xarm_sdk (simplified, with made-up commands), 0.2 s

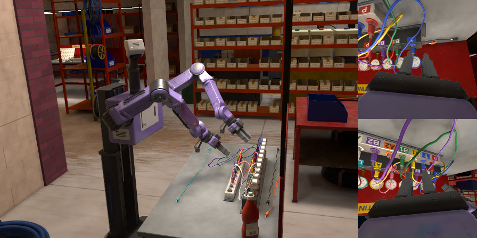R 551 69 118, 65 34 -68, -59 79 -17, 27. L 616 275 133, 72 2 -69, 14 97 17, 27. Base. Camera 1113 -1666 859, -42 86 -29, 91 42 -5
right.set_servo_cartesian([550.8, 69.1, 117.8, -166.2, 45.5, -133.5])
right.set_gripper_position(245)
left.set_servo_cartesian([616.0, 275.4, 133.0, 166.0, 44.4, 161.8])
left.set_gripper_position(247)
base.move(0.0, 0.0, 0.0)

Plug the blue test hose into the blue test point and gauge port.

right.set_servo_cartesian([543.4, 28.2, 150.7, -152.1, 38.6, -122.0])
right.set_gripper_position(246)
left.set_servo_cartesian([592.6, 294.7, 160.3, 155.1, 36.4, 153.7])
base.move(0.1, 0.0, 0.0)
